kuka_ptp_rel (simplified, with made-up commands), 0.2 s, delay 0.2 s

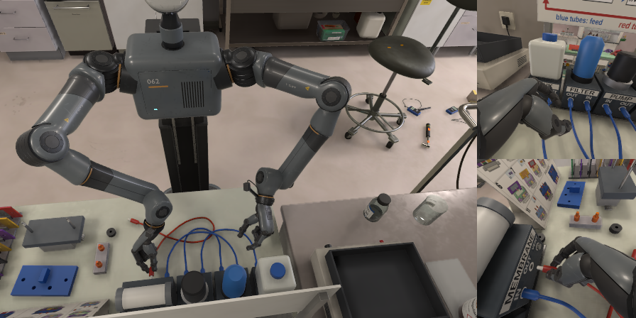R joints 84 42 -126 113 41 -65 -132, 529 -129 907, 60 29 -74, -11 -89 -44, 0, tips 25 40 124, 25 65 127, 6 40 65, -13 38 59. L joints 79 73 -137 112 -45 -40 -156, 499 189 951, 27 -61 -74, -91 -41 0, 19, tips 26 -20 124, 26 -72 125, 6 -40 65, -13 -38 59. Torso joints 793. Base. Camera 918 36 1937, -61 14 -78, 15 99 6

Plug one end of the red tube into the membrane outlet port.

R: PTP_REL {A1 0.04, A2 -0.33, A3 0.23, A4 -1.08, A5 0.65, A6 0.47, A7 -0.79}
L: PTP_REL {A1 -0.02, A2 0.00, A3 0.02, A4 -0.06, A5 -0.06, A6 0.04, A7 0.07}
L: GRIP(19.1)
